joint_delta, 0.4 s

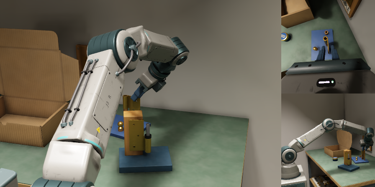R joints -12 56 -24 57 -119 -75 -102, 753 151 978, 10 61 -79, 99 -16 0, 19. Torso joints 503. Base. Camera -394 -332 1494, 86 35 -38, 37 -93 -1

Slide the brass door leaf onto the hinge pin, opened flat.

R492513506501508518495500 B500500500
